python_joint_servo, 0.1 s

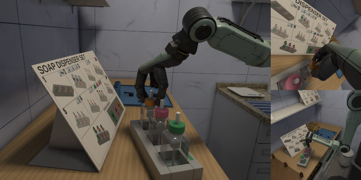R joints -40 -3 111 -32 -88 58, 470 202 139, 0 1 -100, 93 -37 0, 30, tips 14 31 148, 32 79 149, 8 81 149, -13 52 68. Torso joints 795. Base. Camera 295 766 341, 36 -89 -28, -92 -39 4
arm.servo_j([-0.703, -0.058, 1.938, -0.555, -1.536, 1.006])
arm.gripper.move(0.030)
arm.move_thumb(0.014, 0.031, 0.148)
arm.move_index(0.032, 0.079, 0.149)
arm.move_middle(0.008, 0.081, 0.149)
arm.move_ring(-0.013, 0.052, 0.068)
torso.move(0.795)
base.move(0.000, 0.000, 0.000)

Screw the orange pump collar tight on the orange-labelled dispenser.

arm.servo_j([-0.745, 0.009, 1.854, -0.630, -1.691, 1.243])
arm.gripper.move(0.015)
arm.move_thumb(0.025, 0.052, 0.143)
arm.move_index(0.029, 0.068, 0.146)
arm.move_middle(0.007, 0.070, 0.146)
